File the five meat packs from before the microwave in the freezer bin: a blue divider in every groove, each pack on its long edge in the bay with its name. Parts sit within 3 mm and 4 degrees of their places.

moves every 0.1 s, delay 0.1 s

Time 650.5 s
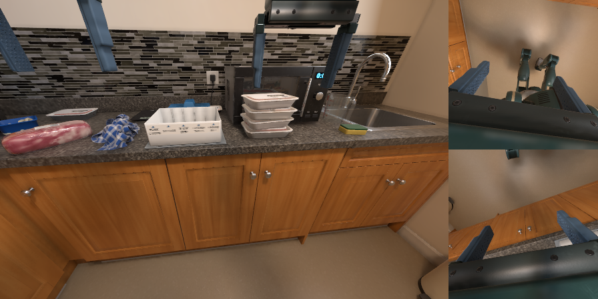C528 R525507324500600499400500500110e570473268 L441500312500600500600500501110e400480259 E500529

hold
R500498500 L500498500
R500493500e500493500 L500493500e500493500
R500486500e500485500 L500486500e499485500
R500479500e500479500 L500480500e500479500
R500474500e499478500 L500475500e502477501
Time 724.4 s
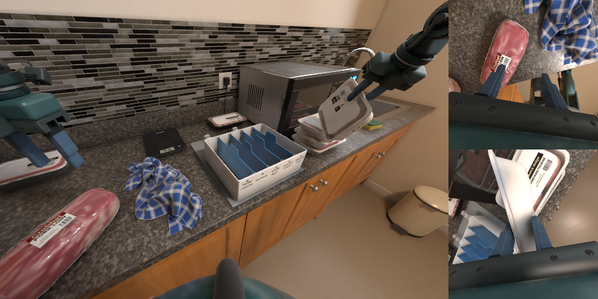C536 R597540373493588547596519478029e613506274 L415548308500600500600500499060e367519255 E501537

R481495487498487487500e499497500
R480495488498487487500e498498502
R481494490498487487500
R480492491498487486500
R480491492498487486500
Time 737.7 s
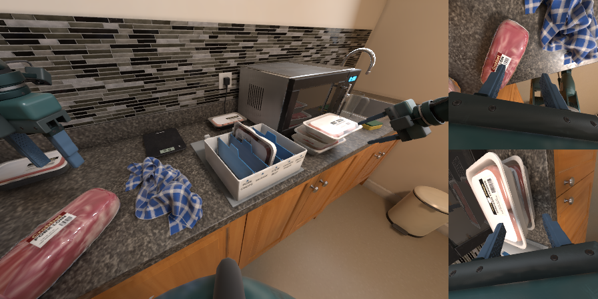C536 R621568372467574558536567435064e625528266 L415548308500600500600500499060e367519255 E501537

R499503503503500502500
R498507506507501503500
R495511510512501506500
R493515512515501508500
R493516513517501508500
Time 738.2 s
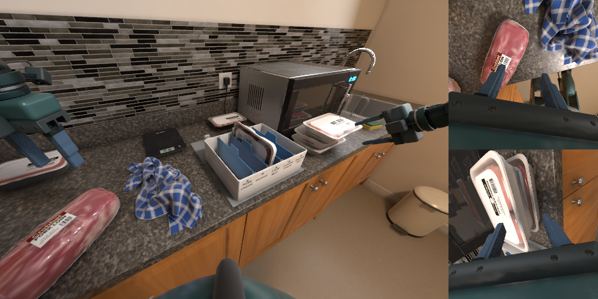C536 R619570375464566566532575442064e626531265 L415548308500600500600500499060e367519255 E501537

R493514514517501508500
R493513514517501509500
R493510516517501509500
R492506517517501508500
R492502517515501507500
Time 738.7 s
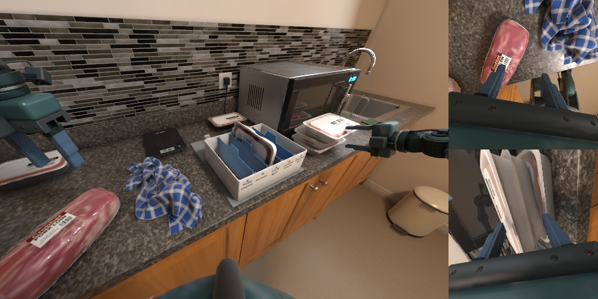C536 R615578383457534583516594469064e626544266 L415548308500600500600500499060e367519255 E501537

R494500514512501506500
R496498509509500504463
R498497504
R499494501
R499490499501500499500
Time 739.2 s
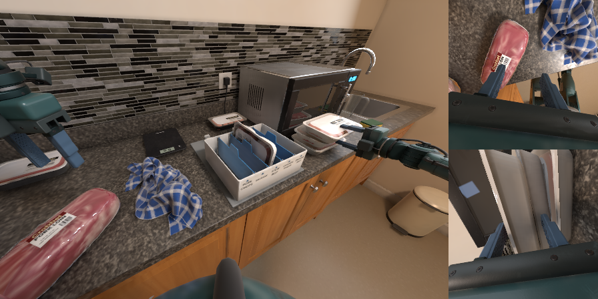C536 R613577389455517588508598485050e624550268 L415548308500600500600500499060e367519255 E501537

R500490499
R500490500
R500491499
hold
R500494499501500500492
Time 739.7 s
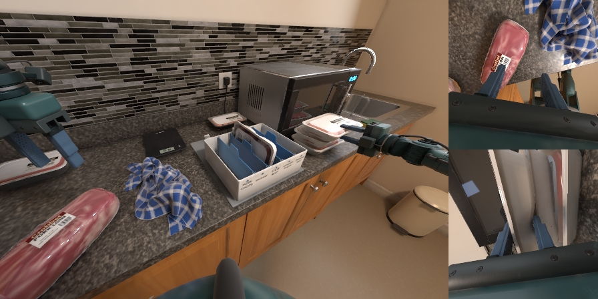C536 R612575388456518588510598484033e625548267 L415548308500600500600500499060e367519255 E501537

R500495499
R500496499501500501504
hold
hold
hold
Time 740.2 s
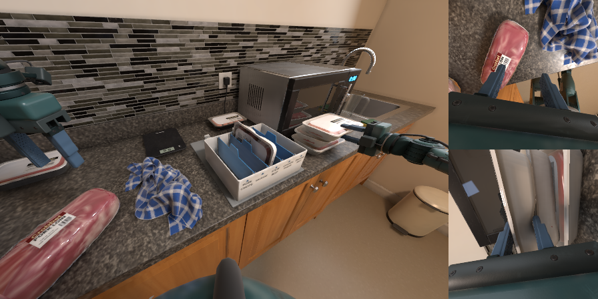C536 R612574388456519588510598484032e625548268 L415548308500600500600500499060e367519255 E501537

hold
hold
hold
R499495499499500499500
R498492500496500497500
R497488503492500495500
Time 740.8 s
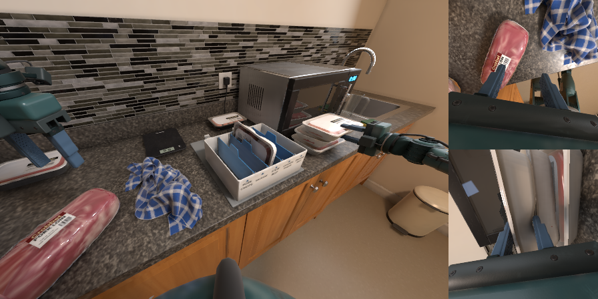C536 R612574389456521587511598482032e625546268 L415548308500600500600500499060e367519255 E501537

R497485504488500493500
R496483505485500492500
R497482505485500491500
R496481506484501490500e487466519
R496482506484501490500e483466522
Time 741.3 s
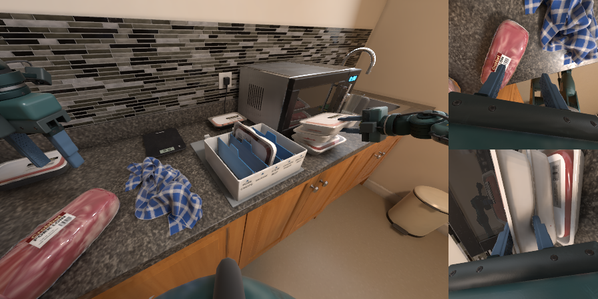C536 R610568391460545580524589462032e622535273 L415548308500600500600500499060e367519255 E501537

R495482505485500490500
R496483502485499490500
R499482496485498489500
R501480490486497488500
R503479485487496487500e486485510
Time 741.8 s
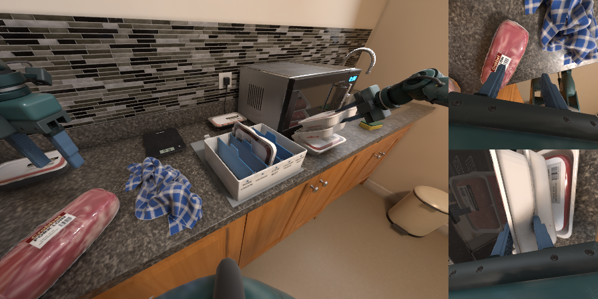C536 R608561393471572562541568440032e612521285 L415549308500600500600500499060e367519255 E501537

R503478482487495487500
R503478480488493487500
R501477481489492487500
R498479482492491488500
R494481484495489488500e498490497
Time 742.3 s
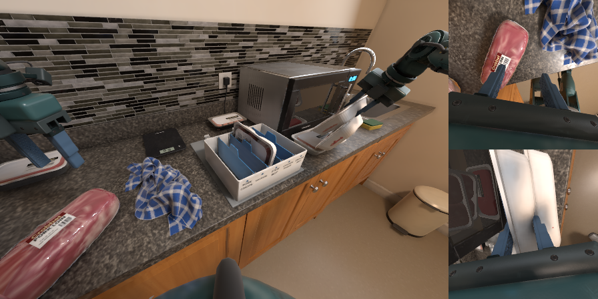C536 R610552385485590541562541433032e604513289 L415549308500600500600500499060e367519255 E501537

R490483486498487488500e503490492
R487484488499485489500e503489490
R485485488500484489500e504490490
R485486488500484489500e506495490
R485486488501484489500e506495490
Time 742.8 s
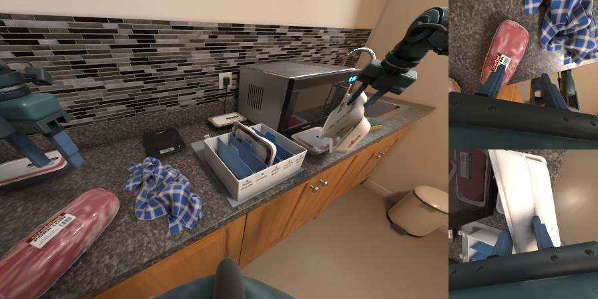C536 R605545378496594534583522449032e604508286 L415549308500600500600500499060e367519255 E501537

R485486489501484489500e504493491
R485486489500484489500e502492491
R485486489500484489500e501491492
R485486488500484489500e501491491
R484486488500484489500e500491492
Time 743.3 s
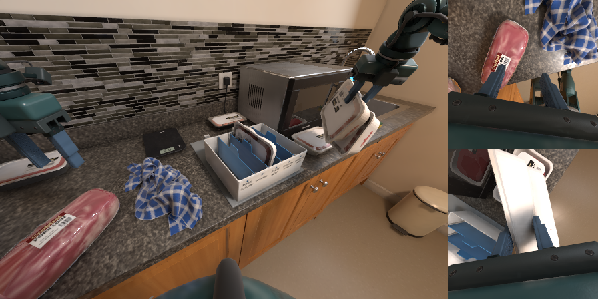C536 R598541373505594534597504476032e606505281 L415549308500600500600500499060e367519255 E501537

R477484487500485488500e497488494
R469483486499485488500e493486496
R460482486499486487500e488484500
R453483487498487487500e481482504
R448488493497488488500e474482511
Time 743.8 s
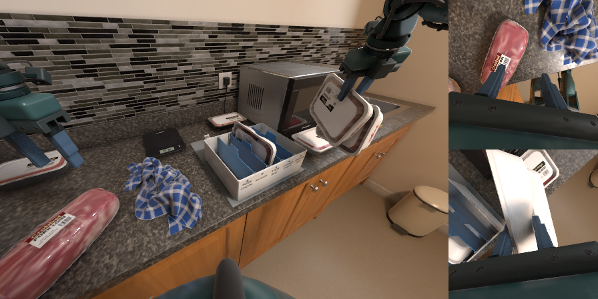C536 R584535366515593534598483504032e604499279 L415548308500600500600500499060e367519255 E501537

R448495498496490490504e468485517
R447503505495491492500e463489521
R447506509495491493500e460493523
R445506510496491493500e456496524
R445506509496491492500e454500523
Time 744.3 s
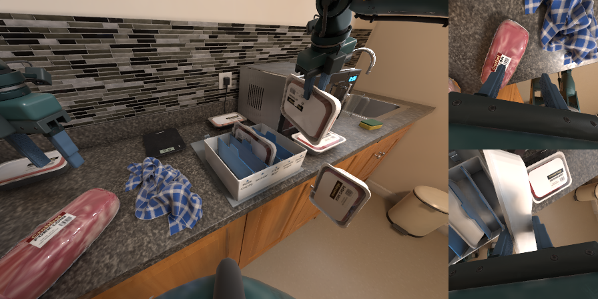C536 R557533366525592531591467524031e587492288 L415549308500600500600500499060e367519255 E501537

R448505509496492492500e452502520
R452504509497492493500e454504517
R464502506498494495500e464504511
R477500503499496497500e476503506
R491498501e489501502
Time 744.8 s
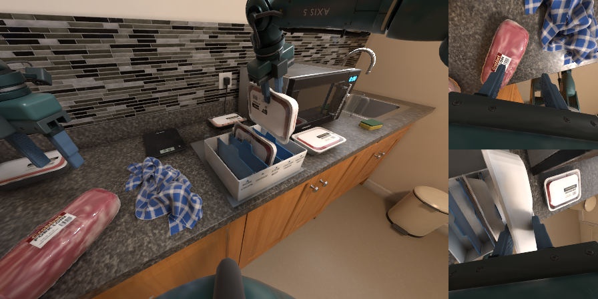C536 R532537371532590529582458539031e563493298 L415549308500600500600500499060e367519255 E501537

R498498500e496500501
Re500499500
hold
hold
hold
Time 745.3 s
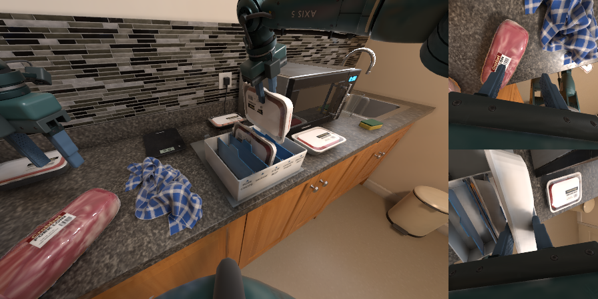C536 R529537371532590529581458541031e561494298 L415549308500600500600500499060e367519255 E501537

hold
hold
hold
R504503497500497497500
R507509494500496496500
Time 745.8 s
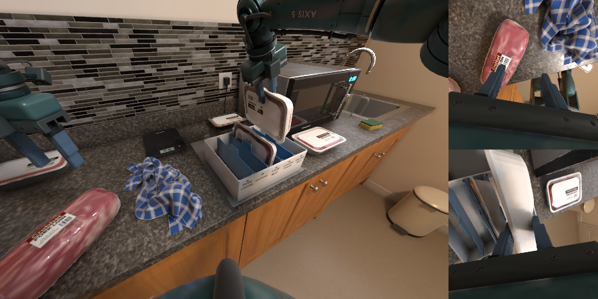C536 R529537371533590529581457541031e561494298 L415549308500600500600500499060e367519255 E501537

R506513495500497497500
R501514497
R497515498
R497516498500500501500
R500515499498500503500
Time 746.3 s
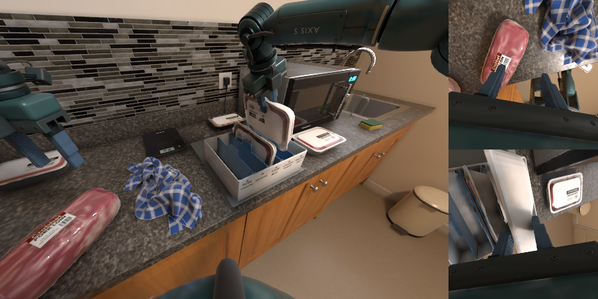C536 R531545369534589530578455544031e564495299 L415549308500600500600500499060e367519255 E501537

R503516501497500505500
R505518503496500507500
R506520503496500509500
R508523504496500509500
R509526505496500509500
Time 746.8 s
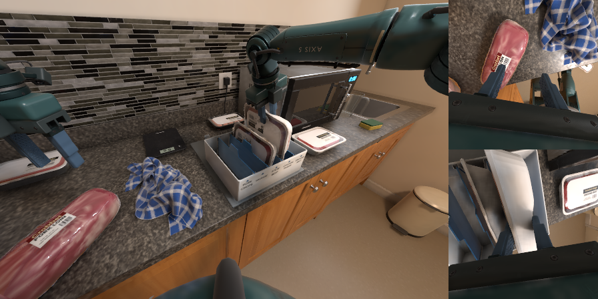C536 R533556370523594524582468547031e571502302 L415549308500600500600500499060e367519255 E501537

R508525504496500507500
R506521503497500505500
R503513501499499503500
R501507500500500502500e502502501
R501502500500500501500e500499500
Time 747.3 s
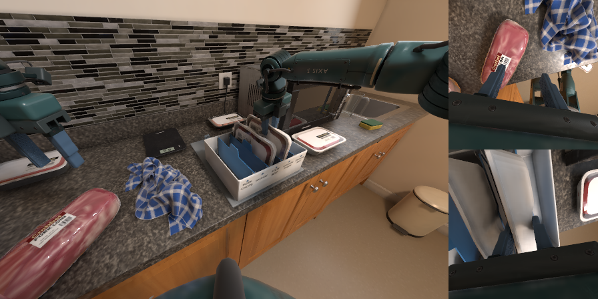C536 R536568372514597518585479549030e576508304 L415549308500600500600500499060e367519255 E501537

Re499499500
hold
hold
hold
hold
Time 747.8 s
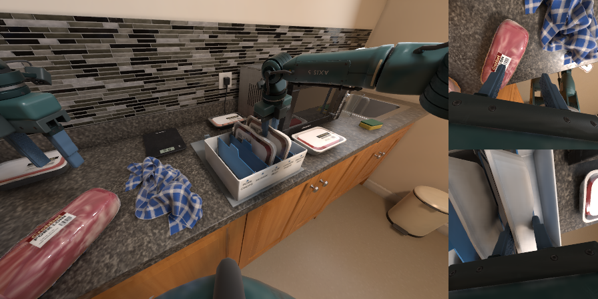C536 R536568372512598518585480549030e576508304 L415548308500600500600500499060e367519255 E501537

hold
hold
hold
hold
hold
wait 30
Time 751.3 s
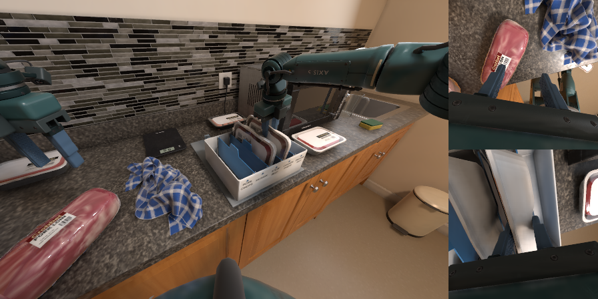C536 R536568372513598518585480549030e576508304 L415548308500600500600500499060e367519255 E501537

hold
hold
R500498500
R500498500500500500504
hold
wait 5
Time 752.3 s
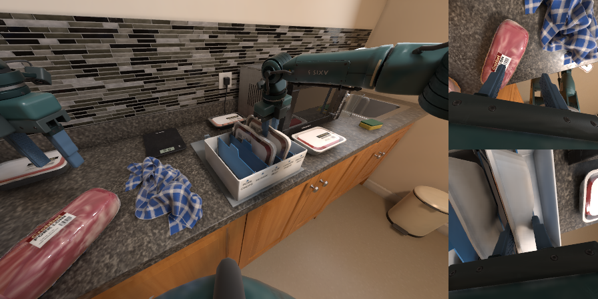C536 R536568372513598517585480549030e576508304 L415548308500600500600500499060e367519255 E501537

hold
hold
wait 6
R500500500500500500517
hold
hold
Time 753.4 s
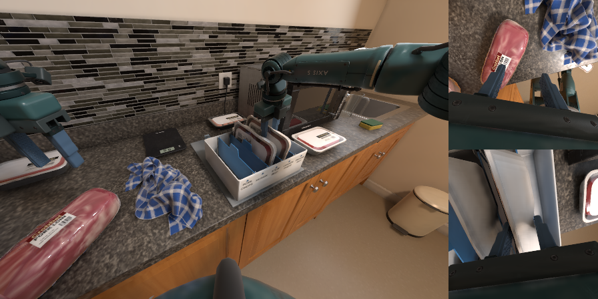C536 R536568372513598517585480549041e576508304 L415548308500600500600500499060e367519255 E501537

hold
R500499499
R499493498
R499484497500500500507
R499474497
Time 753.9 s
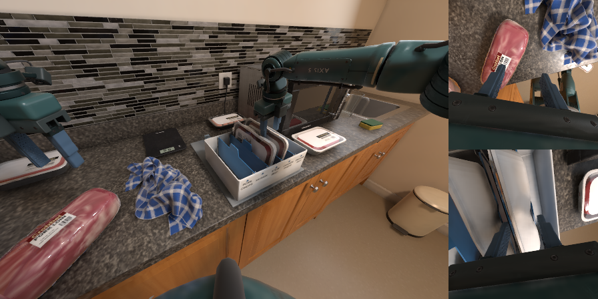C536 R536566372513598517585480549047e576507303 L415548308500600500600500499060e367519255 E501537

R504467497502501501507
R522472496509503503500
R543481494516506506503
R558489492521508508500e568495456
R562493491523509509500e568505450
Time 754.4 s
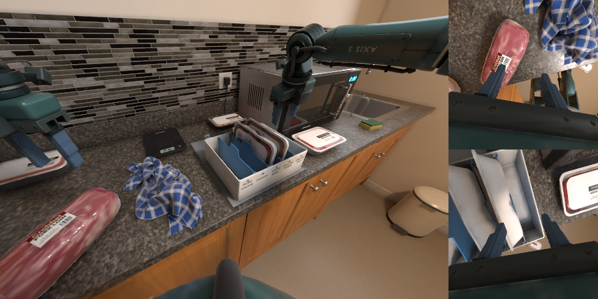C536 R548554370508594532589478540061e587502296 L415548308500600500600500499060e367519255 E501537

R562499492523508509500e564517448
R560505496522508509503e555528451
R559515500521508509500e547540457
R557524504519507508500e539549462
R557531507519507507500e529546466
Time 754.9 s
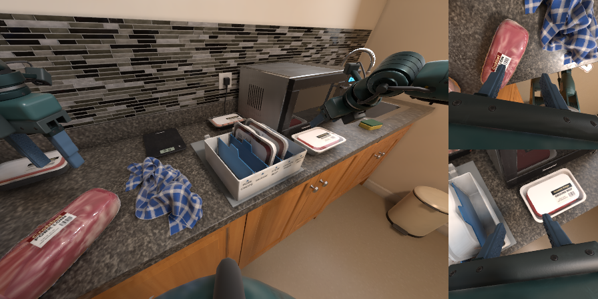C536 R579557368500575567597483518064e618513271 L415549308500600500600500499060e367519255 E501537

R556534508518507506500e521540468
R555535508518507507500e515537472
R554534508518507507500
R550531507517507506500
R544526506515505505500
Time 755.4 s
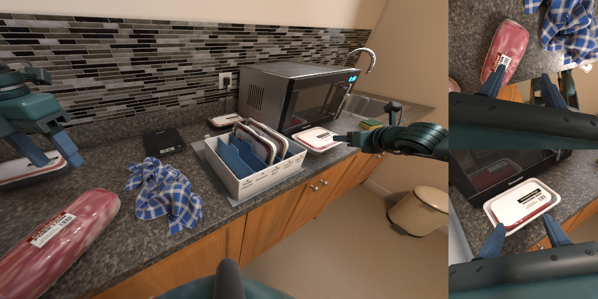C536 R610576373502547588600495500064e630536253 L415548308500600500600500499060e367519255 E501537

R532520504511504504500
R520513503507502502500
R511507503505501501500e500512499 Le500500500
R509505501503501501500e499511498
Re499508498
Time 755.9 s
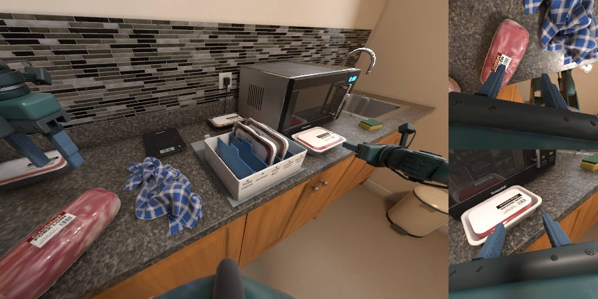C536 R620583374504536593600500496064e630541252 L415548308500600500600500499060e367519255 E501537

hold
hold
hold
R496501507498501500500
R492502515496501500500
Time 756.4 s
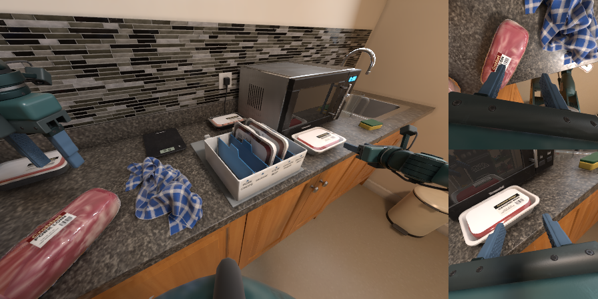C536 R621583374504536593600500496064e630543252 L415548308500600500600500499060e367519255 E501537

R484504528492501501500
R479507538488502501500e484487548 Le500500500
R474507544486502501500
R474505546485502501500
R474507544485502502500
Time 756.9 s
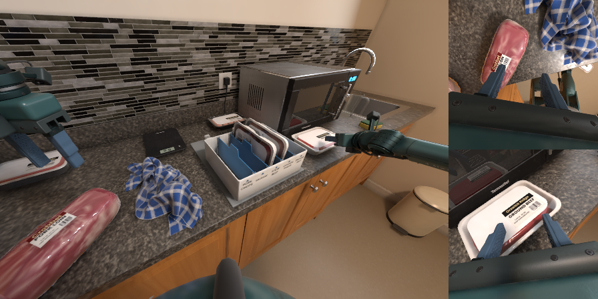C536 R610586395506555584600500493064e620537278 L415548308500600500600500499060e367519255 E501537

R476508540487501502500
R482512528491501502500
R489516516495501501500
R499515501499501501500
R505513491
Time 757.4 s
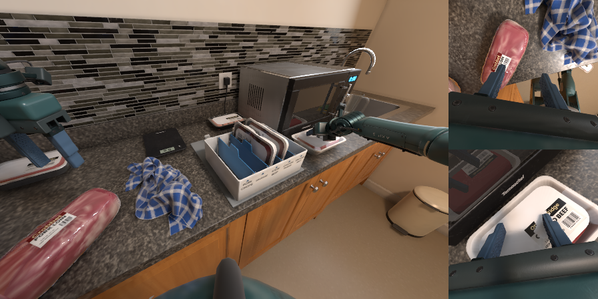C536 R602591408507566575600500491064e607537294 L415548308500600500600500499060e367519255 E501537

R510513482500500501500
R516512474e520496477
R520511468499501500500
R521512467
R520512467498501501500
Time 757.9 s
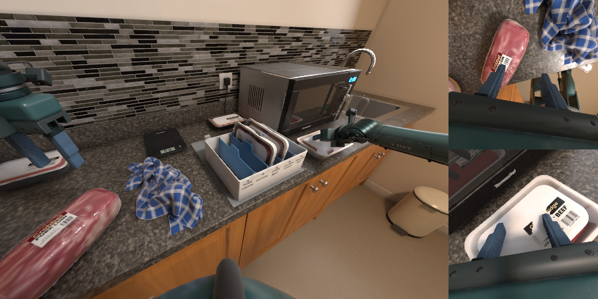C536 R607591398505562578600501492064e614536286 L415549308500600500600500499060e368519256 E501537

R519510468
R516503474496501500500
R512495481494502500500
R510489485493505505500
R507483486494507511500
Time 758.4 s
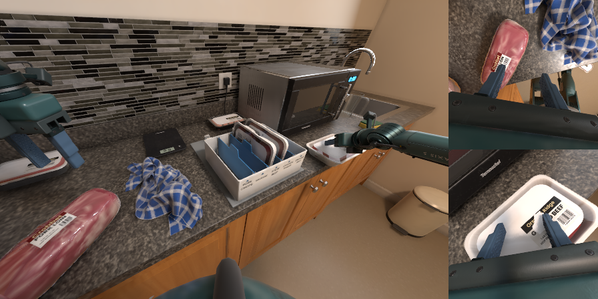C536 R614590387506566575600502490064e622535274 L415549308500600500600500499060e367519255 E501537

R507485482493511520500
R509490478492514527500
R511496476492516530500
R511499475492516530500
R511504475492516530500
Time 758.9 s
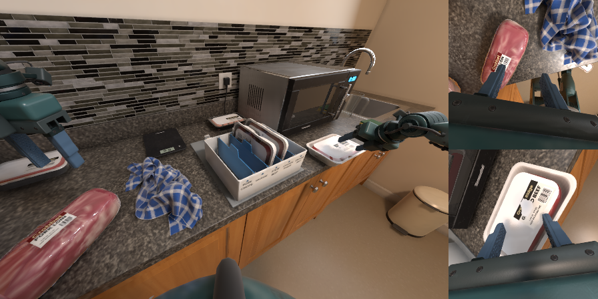C536 R618584376493575566585539465064e626534267 L415549308500600500600500499060e367519255 E501537

R511508477492516530500
R512511478492516529500
R511511479492514526500
R508508484494511520500
R505506490497507513500
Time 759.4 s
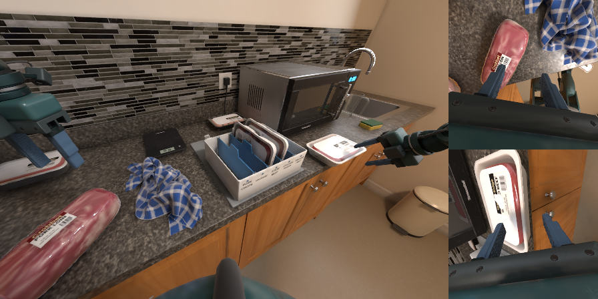C536 R625588365472575559544565438064e629538259 L415549308500600500600500499060e367519255 E501537

R503504495498503506500
hold
R499500500500500500500
hold
R500500500
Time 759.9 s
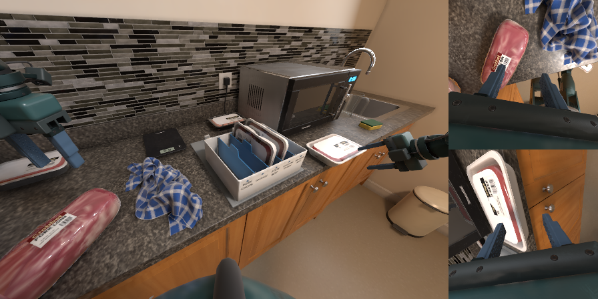C536 R626589363468574559536567435064e629539257 L415549308500600500600500499060e367519255 E501537

hold
R499502502502500501500
R498504504505499503500
R497508506509499505500
R496511509513500507500
R495513510516500509500
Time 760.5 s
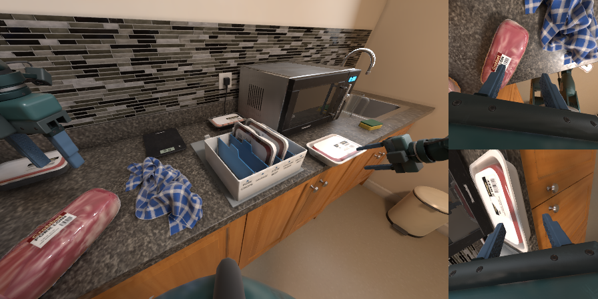C536 R624592365464567565533575442064e629541257 L415549308500600500600500499060e367519255 E501537

R495513511517500509500
R495512512517500509500
R494510513517499509500
R493506514517500509500e495518513
R491502516517500508500
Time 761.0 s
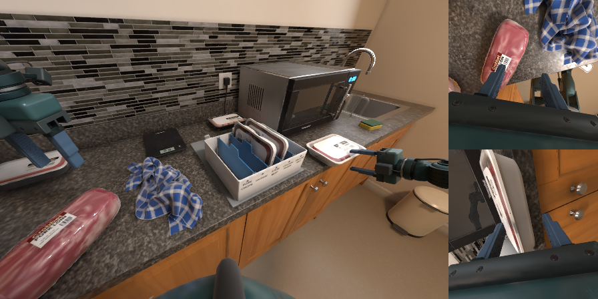C536 R622597370455541579520591464064e628548259 L415549308500600500600500499060e367519255 E501537

R492500515514501507500
R494499511510500505463
R497497506506500503500
R499495502
R500492500
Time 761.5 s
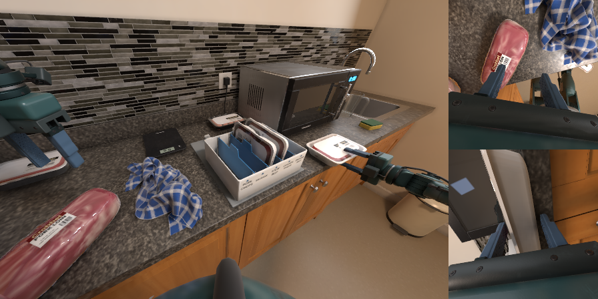C536 R619597377452518586509598485048e625556264 L415548308500600500600500499060e367519255 E501537

R500489500
R500489500
R500491500
R500494500
R500495500502500501493
